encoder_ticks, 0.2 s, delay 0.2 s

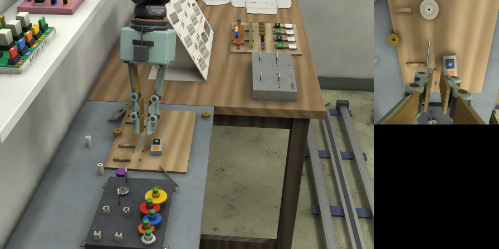R joints 22 39 101 23 47 60, 763 -199 79, 4 29 -96, -99 15 1, 14. Torso joints 28. Base. Camera 542 871 759, 9 -84 -53, -99 -10 0
2302,2490,3199,2306,2580,2728,14,28,0,0,2048

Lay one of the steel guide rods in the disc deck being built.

2340,2533,3155,2365,2618,2655,14,28,0,0,2048
